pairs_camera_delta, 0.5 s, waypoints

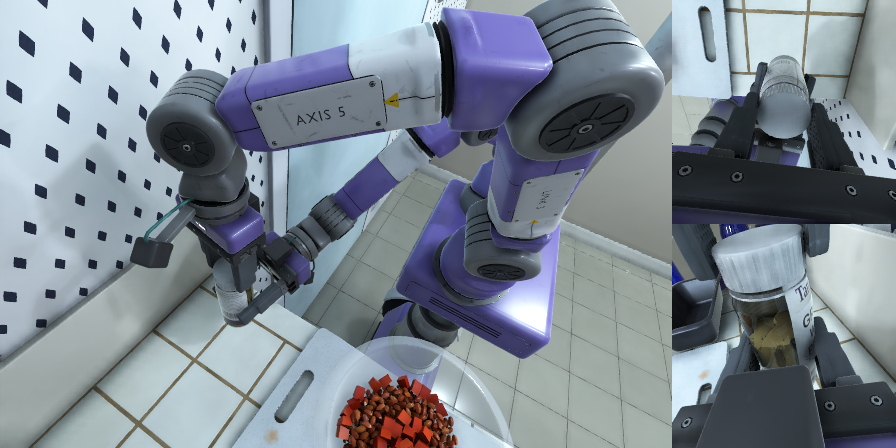R -158 121 511, -68 60 -42, -73 -56 39, 52. L -144 61 451, -12 67 73, -78 -52 35, 48. Camera 600, 13 -67 -73

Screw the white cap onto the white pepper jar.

R: position x=+1 y=+0 z=-1 rotation rx=+0.2 ry=-0.7 rz=-0.5 grip=-10 | L: position x=+1 y=+1 z=+1 rotation rx=-1.9 ry=+8.3 rz=+9.0 grip=-8
